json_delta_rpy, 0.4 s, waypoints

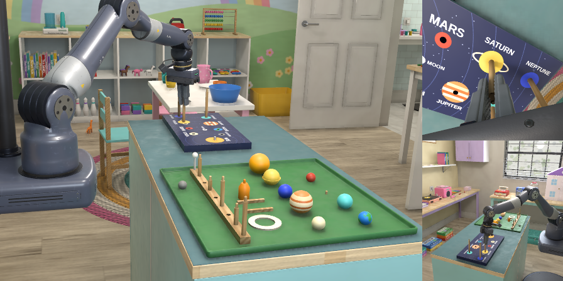R 513 442 100, 7 7 -99, -70 72 0, 9. Base. Camera 104 -1400 523, 26 92 -29, 97 -26 3

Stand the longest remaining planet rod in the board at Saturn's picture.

{"arm": {"position": {"x": 0.0, "y": 0.1, "z": -4.9}, "grip": 0.00}, "base": {"forward": 0.0, "left": -0.5, "turn_left": 0.0}}
